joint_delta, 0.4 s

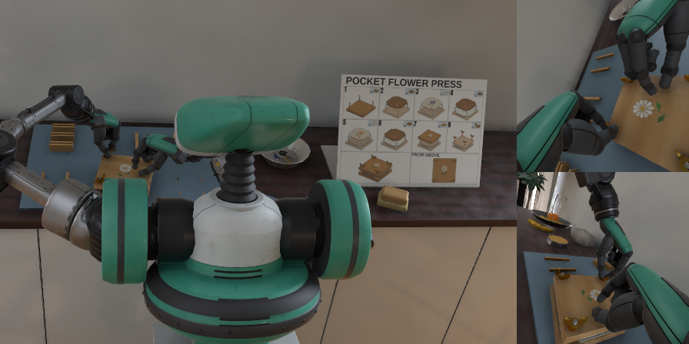R joints 39 -13 -26 100 -152 69 172, 544 161 72, 8 49 -87, 66 62 41, 1, tips 16 35 124, 16 58 125, 6 44 75, -10 40 66, -22 39 59. L joints 121 59 -111 88 115 -49 -31, 621 246 70, 1 1 -100, -64 77 1, 0, tips 31 -45 121, 16 -60 125, 7 -45 64, -10 -43 57, -22 -42 51. Torso joints 130. Base. Camera -918 218 1184, 78 -19 -60, -15 -98 12

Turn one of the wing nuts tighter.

R496502500490501492493513t495486502i500500500m500500500r500500500l500500500 L563513425582362562770500t487507502i500503499m499500504r500502503l500501503 B500500500
